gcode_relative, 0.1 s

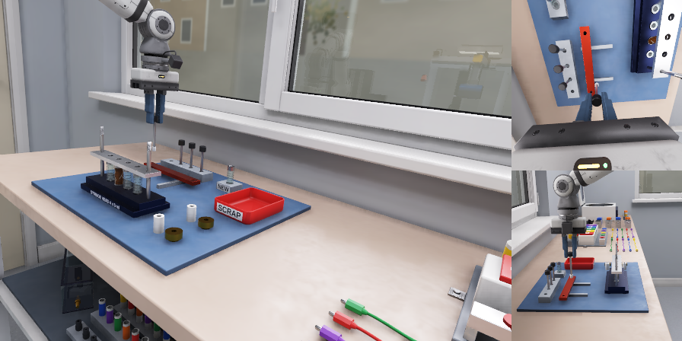R 606 -119 163, 0 0 -100, -100 2 0, 17. Base. Camera 68 -847 284, 78 57 -26, 61 -79 10

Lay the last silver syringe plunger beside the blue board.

G91 G1 X20.5 Y8.2 Z-4.8 A0.0 B0.0 C0.0 S10.8
